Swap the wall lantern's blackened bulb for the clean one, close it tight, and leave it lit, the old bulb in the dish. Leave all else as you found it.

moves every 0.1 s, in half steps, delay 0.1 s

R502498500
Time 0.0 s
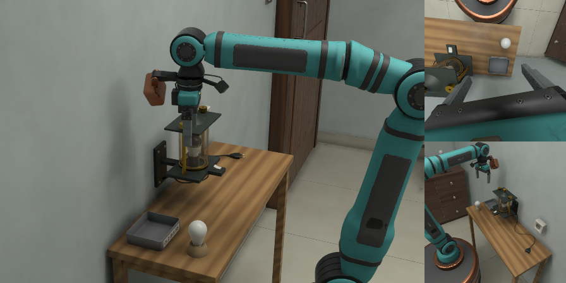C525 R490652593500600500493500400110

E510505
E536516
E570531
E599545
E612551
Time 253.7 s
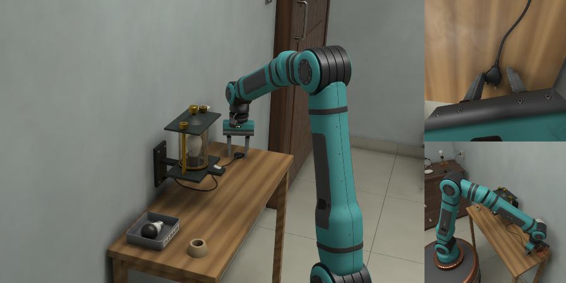C525 R528729725500599486400500503050

R502468490538500499500
R501474472552500498500
R501468454558500500500
R498464448556500500500
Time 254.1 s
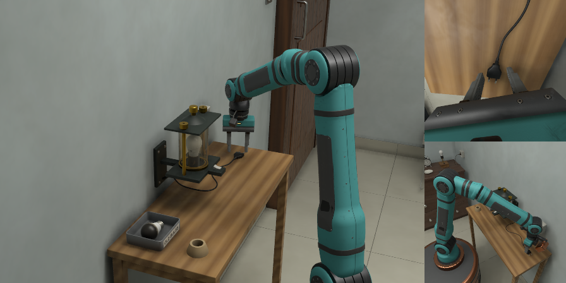C525 R528724724500600503400500503050

R501468458552500498500
R501486478546500498500
R500502492538500499500
R500508500526500501500
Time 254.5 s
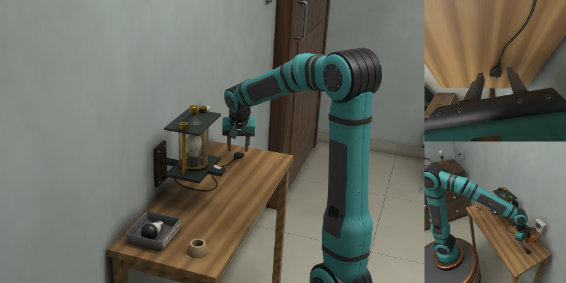C525 R528720717501594533400500504050

hold
hold
R502498498
hold
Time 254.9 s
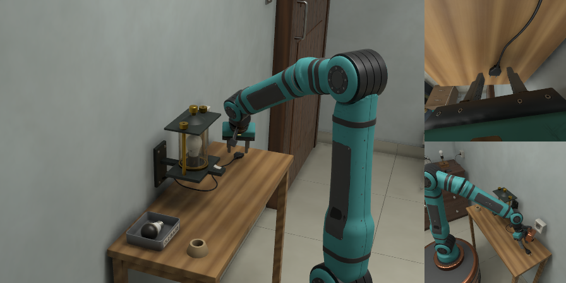C525 R527721717501590544400500504050

hold
R490498506500520500474
R482502513500542500500
R483506513500560498500
R491510505500562498500
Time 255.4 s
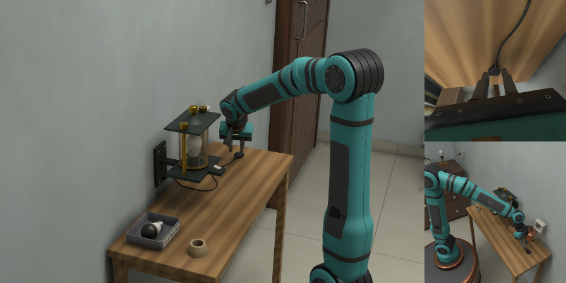C525 R526721718507590543401499517024

R500518500500552500500
R503530497500538500500
R504538498500522500500
R504538498
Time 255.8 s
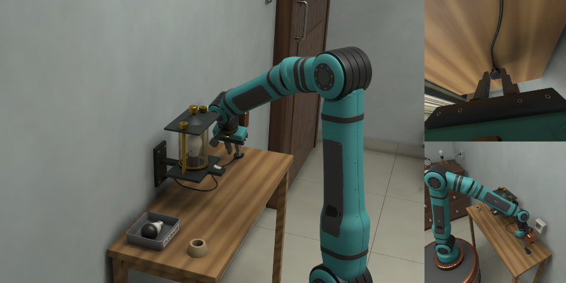C525 R525725719519590539410500544024

R503524496
R503512496
hold
hold
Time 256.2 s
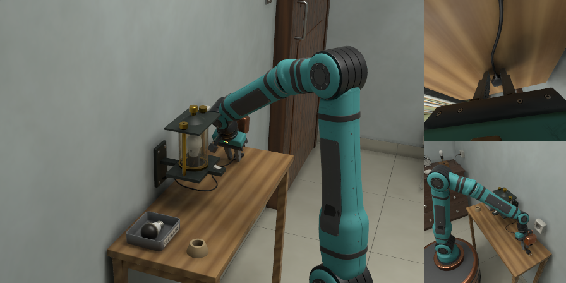C525 R525730719520590539412500547024

hold
R502498499500500500496
hold
R502496499500500500496
hold
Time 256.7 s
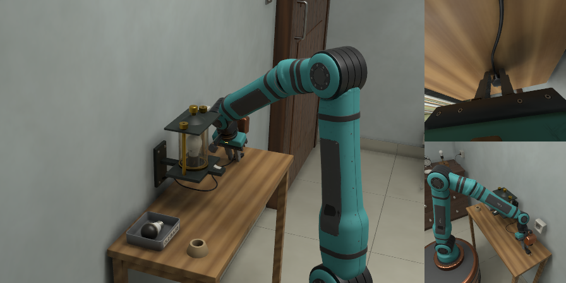C525 R525730719520590538411500547020

R502496499500500500496
hold
R502498499500500500497
hold
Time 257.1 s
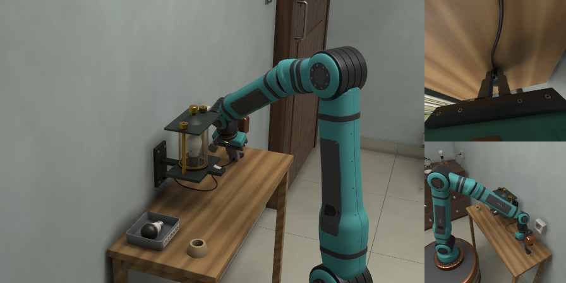C525 R525730719521590538411500547012

R501498497500500500497
hold
hold
hold
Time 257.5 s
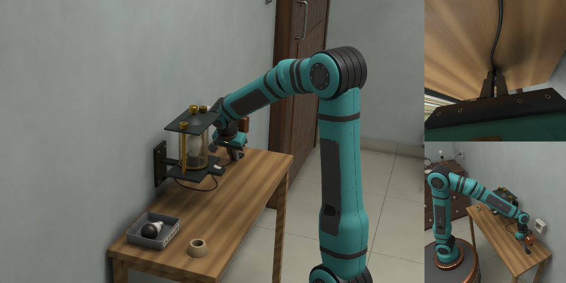C525 R525730719521590538412500547006

R501472497498478492500
R501446497492456481500
R497422495491428469500
R495414493492412460500
R491410492499400452500
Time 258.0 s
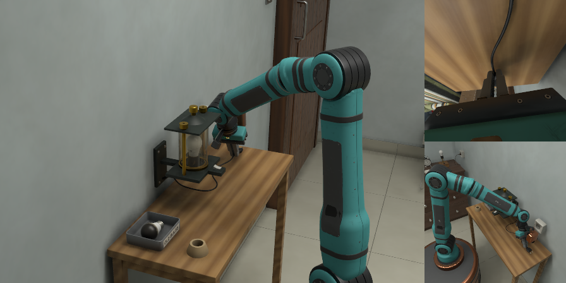C525 R525723719521589540404509528006

R491410491505396451500
R488408490512396452500
R487410490517396454500
R482416490526396458500
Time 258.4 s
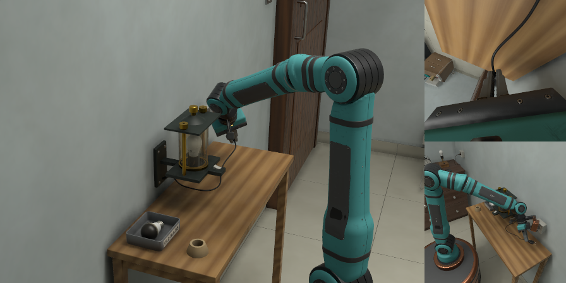C525 R523709717518584552411536472006

R478426494532396462500
R475446497535400466500
R473462502536408473500
R465480507526436484500
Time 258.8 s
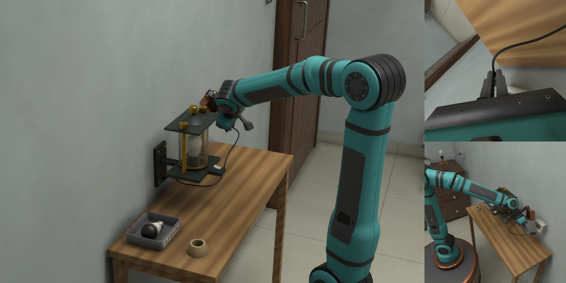C525 R520697717499571570450561438006

R460490512
R468496512
hold
hold
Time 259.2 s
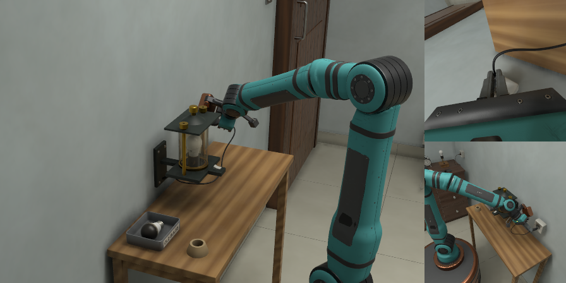C525 R514694718484564575473571434006

hold
hold
hold
R500496496502498499500
R498496494503498501500
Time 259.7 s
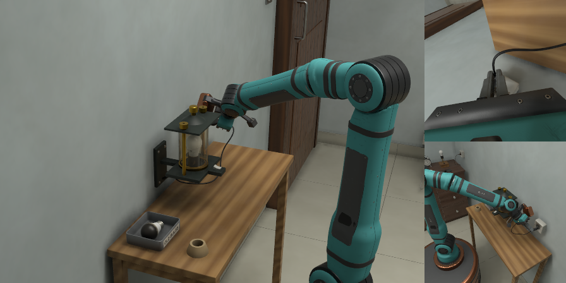C525 R513694719483564575473570434006

R492494497
R486496503
R483496507
R485498506
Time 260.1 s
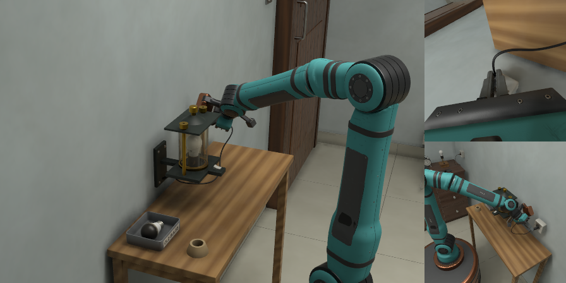C525 R511694719483563576473571435006

R486496503
R488496503
hold
R496498502
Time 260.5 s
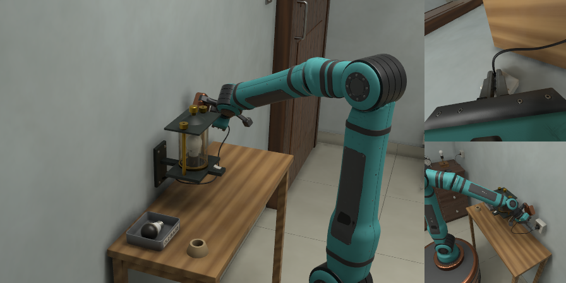C525 R509694720483563576473571435006

hold
R498498501
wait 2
R491498504
R483498507
R478498509
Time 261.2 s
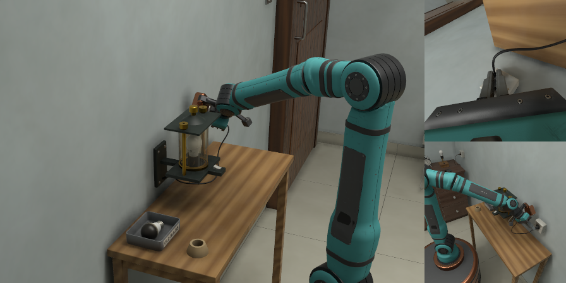C525 R508694720483563576473571435006

R476498510
R475496508
R471498510
R476498510
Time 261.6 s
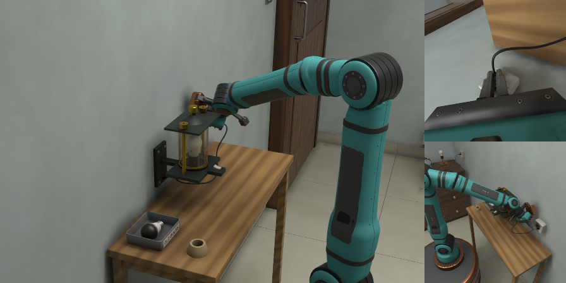C525 R506694721484563576473571435007

R481498508
hold
hold
R491500504
R496500502
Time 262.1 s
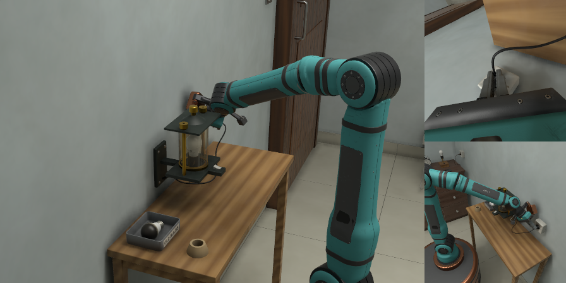C525 R505694721485564576473571435006

R502500499
R506500498
R506500498
hold
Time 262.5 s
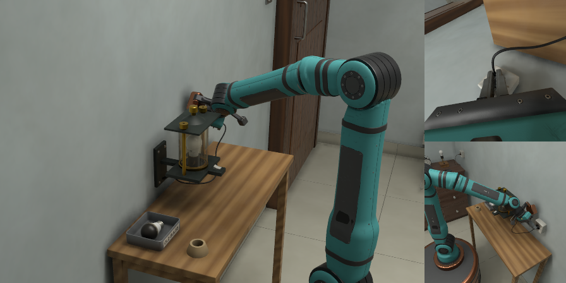C525 R505694721484563576473571435006

R505500496
hold
R505498496
hold
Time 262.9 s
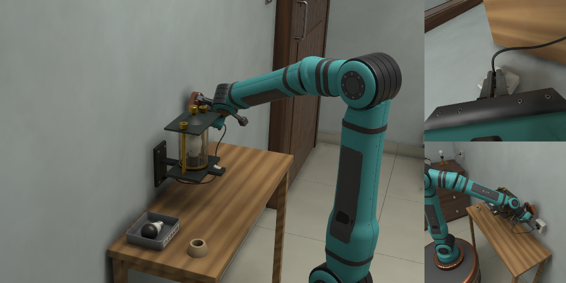C525 R505694721482563576473571435006

R505498496500500500524
hold
R505498496
hold
hold
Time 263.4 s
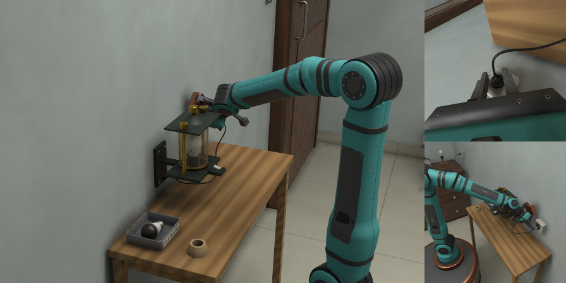C525 R506694721482563576474571435030

hold
R514480475498500501500
R525464449495498504500
R533448417487494512500
R537444399479490522500
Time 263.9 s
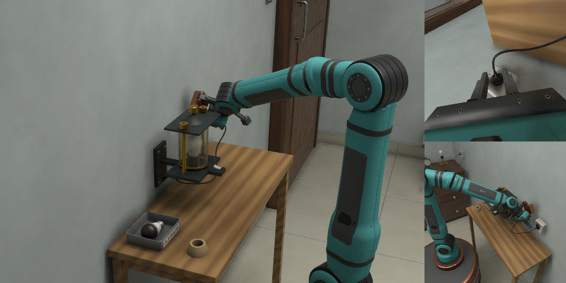C525 R508691716481564575473570434030

R536446386471488529500
R533446374466486533500
R528450363465486536500
R523456356464488539500
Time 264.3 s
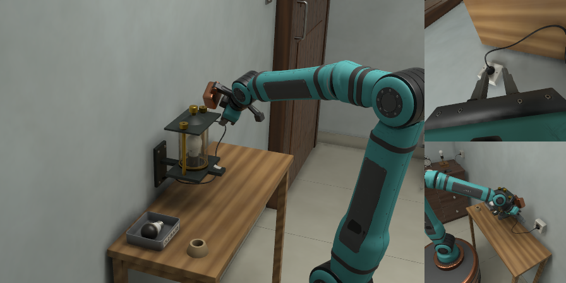C525 R514683698466571562468554422030

R517470351464488539500
R508486350462490539500
R497502350463490541500
R486516350463494541500
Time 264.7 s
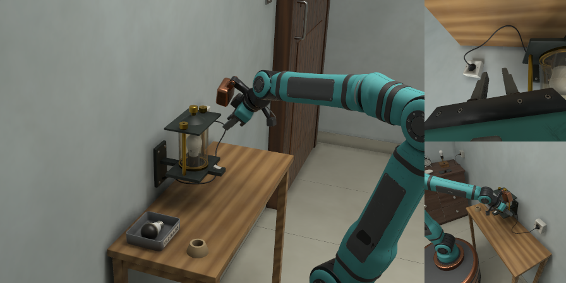C525 R516678673447572545464529412030

R477532354466494538500
R471544359470496532500
R467550377477498524500
R469546402
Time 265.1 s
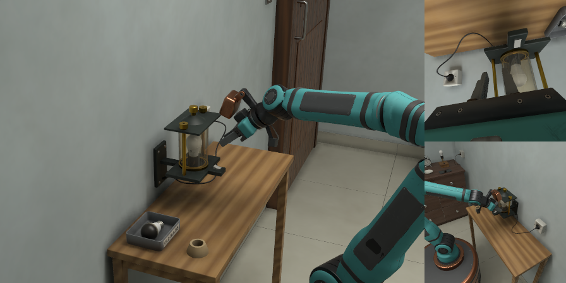C525 R512683649432566531463505407030

R470542437
R469536472
R472528494
R482518503
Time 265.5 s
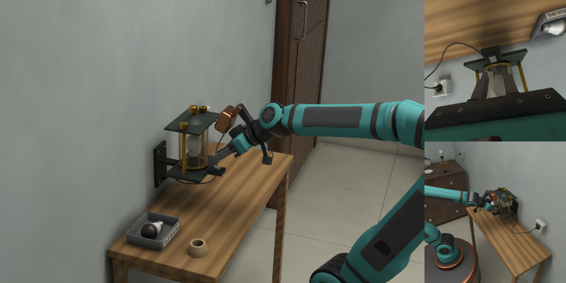C525 R507690639429564529462500407030

hold
hold
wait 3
R501500502
R501500504
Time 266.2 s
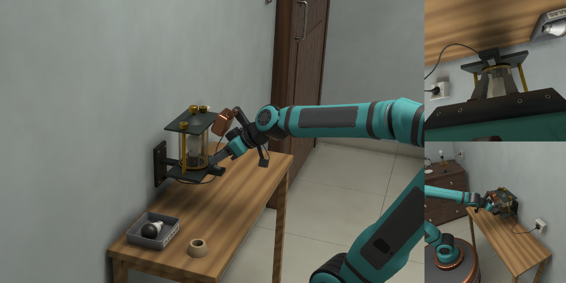C525 R506692640429564529463500407030

hold
hold
hold
R500498500500500500470
hold
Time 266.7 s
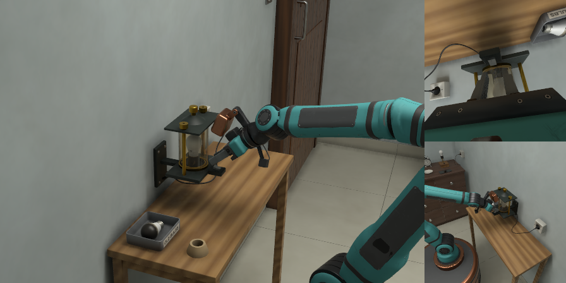C525 R506692640429564529463500407030

hold
hold
R501500502
R501510502
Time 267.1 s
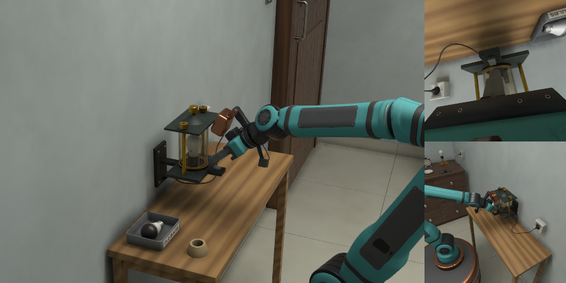C525 R505692640429564529463500407000

R501518502
R498522501
R496520501
R494514502
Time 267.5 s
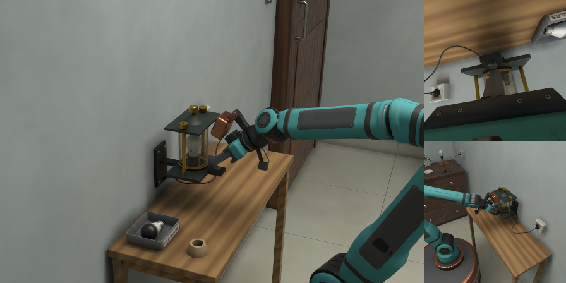C525 R505695640429564529463500407000

R496512501
hold
R498506501
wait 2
R508490499499500496500
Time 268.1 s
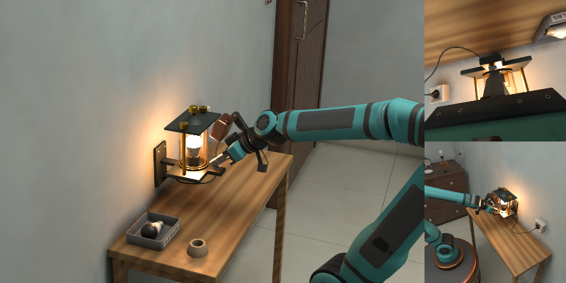C525 R505696640429564529463500407000

R520472492497500493500
R545452482493498481500
R567438473489498472500
R588432467485500463500
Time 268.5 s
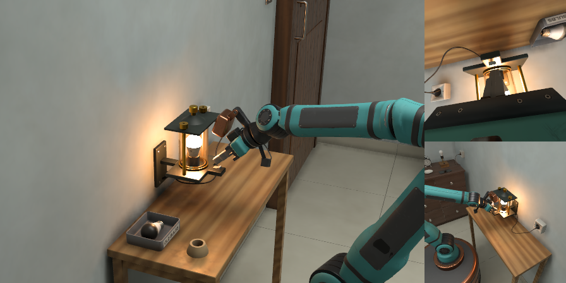C525 R509691638432568527463500407000

R598430464484502459500
R590440467485502463500
R571452474488502470500
R543472485493500481500
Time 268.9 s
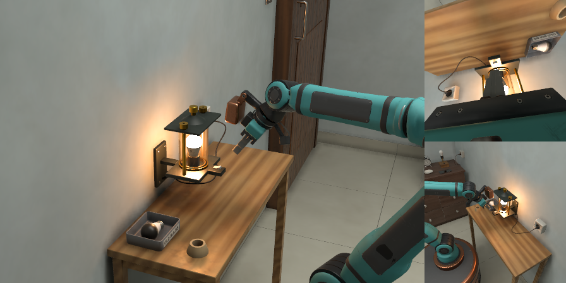C525 R523681633448583521463500407000

hold
hold
hold
hold
R503498501499500498540
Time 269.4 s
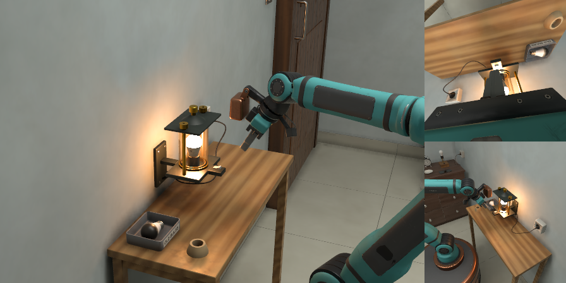C525 R527678631453586519463500407000

R503498501499500498540
R501498502500500500540
R500500500500500500540
R500500500500500500540
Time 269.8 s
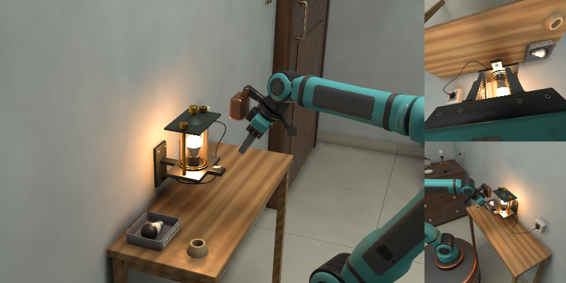C525 R527678631454587519463500407051

R500500500500500500539
hold
hold
hold
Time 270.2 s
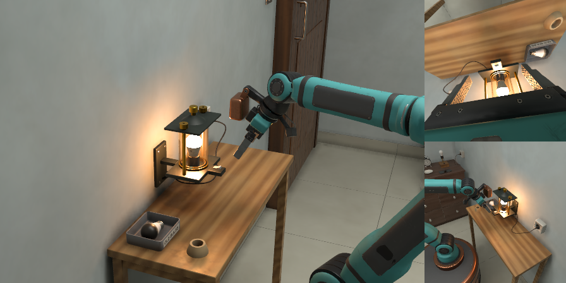C525 R527678631454587519463500407110

hold
hold
hold
hold
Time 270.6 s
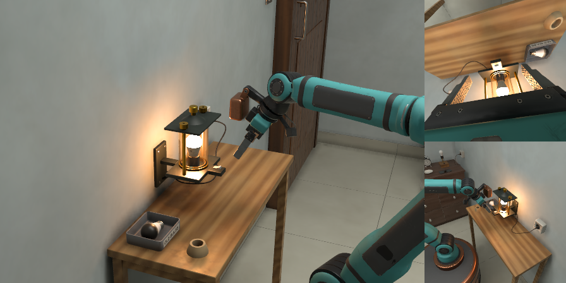C525 R527678631454587519463500407110

hold
hold
hold
hold
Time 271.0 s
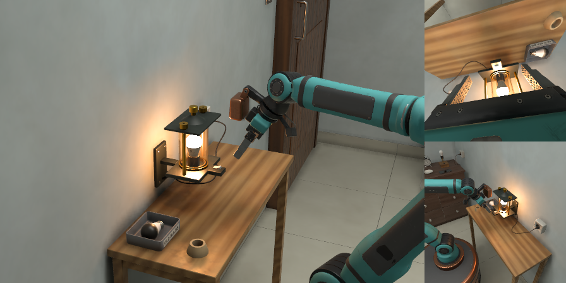C525 R527678631454587519463500407110

done
